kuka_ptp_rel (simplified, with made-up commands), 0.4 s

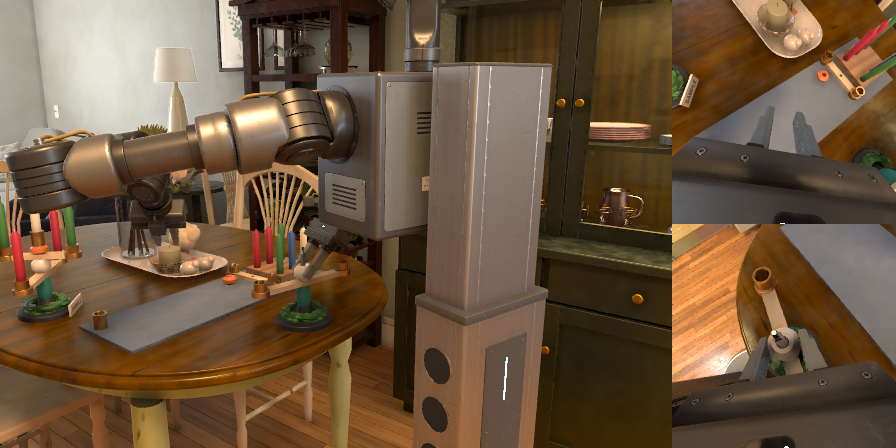R joints 62 10 -87 126 -60 -38 -83, 308 102 121, 4 66 -75, 100 -6 1, 40. L joints 60 70 -64 124 -54 -21 -79, 518 335 185, 56 -32 -77, -49 -87 0, 28. Torso joints 704. Base. Camera -740 749 525, 79 -56 -23, -58 -82 0

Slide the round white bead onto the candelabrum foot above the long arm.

R: GRIP(52.9)
L: PTP_REL {A1 -0.04, A2 0.03, A3 0.00, A4 -0.03, A5 0.06, A6 0.01, A7 -0.06}
L: GRIP(33.5)
